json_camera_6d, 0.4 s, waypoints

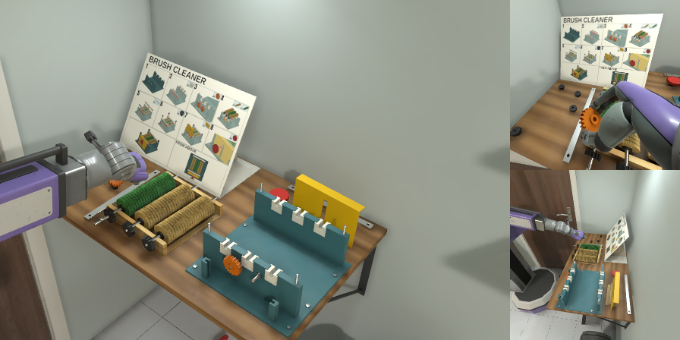R -348 14 1345, -57 42 71, 61 -36 70, 36, tips 15 18 122, 24 69 123, 6 70 123, -8 28 65, -17 31 57. Base. Camera 955, 5 -81 -59
{"arm": {"position": [-0.348, 0.014, 1.345], "rotation": [-0.549, -0.834, 0.058, 0.614, -0.356, 0.704], "gripper": 0.036, "thumb": [0.015, 0.018, 0.122], "index": [0.024, 0.069, 0.123], "middle": [0.006, 0.070, 0.123], "ring": [-0.008, 0.028, 0.065], "little": [-0.017, 0.031, 0.057]}, "base": [0.000, 0.000, 0.000]}

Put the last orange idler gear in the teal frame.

{"arm": {"position": [-0.266, 0.026, 1.290], "rotation": [-0.028, -0.996, 0.084, 0.816, 0.026, 0.577], "gripper": 0.022, "thumb": [0.017, 0.036, 0.118], "index": [0.022, 0.061, 0.121], "middle": [0.006, 0.061, 0.121], "ring": [-0.008, 0.029, 0.065], "little": [-0.016, 0.031, 0.058]}, "base": [0.000, 0.000, 0.000]}
